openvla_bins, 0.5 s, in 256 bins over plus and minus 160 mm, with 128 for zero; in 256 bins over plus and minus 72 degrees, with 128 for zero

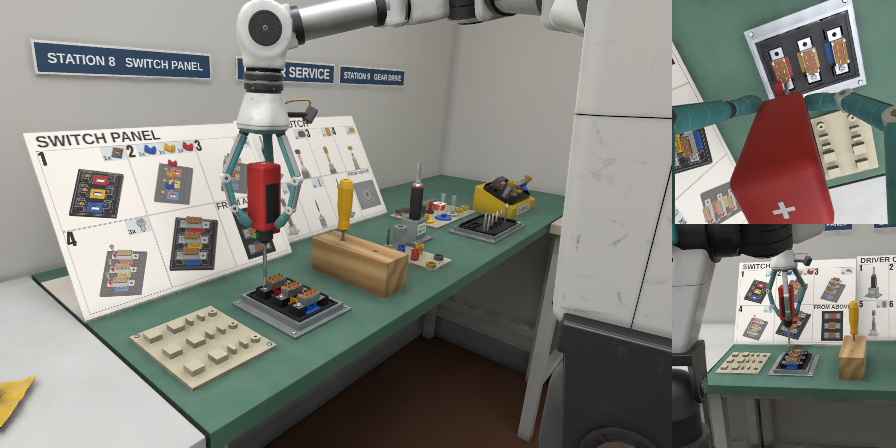R -120 -8 752, -5 95 31, 0 31 -95, 42, tips 0 -29 199, 25 12 198, -23 13 199. Camera 377, 4 -95 -30

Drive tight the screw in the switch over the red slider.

128 125 127 128 128 128 40 128 128 128 127 130 128 126 127 128
